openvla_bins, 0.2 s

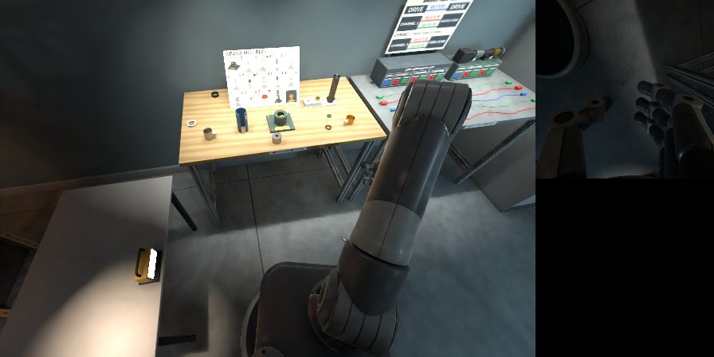R 474 41 973, 0 59 81, 26 -78 57, 39, tips 0 -33 175, 30 29 178, 0 29 178, -30 29 178. Base. Head 4 55. Camera 1616, 0 -58 -82

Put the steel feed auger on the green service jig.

161 139 146 128 147 157 68 128 128 128 128 128 128 128 128 128 128 128 128 128 128 128 128 128
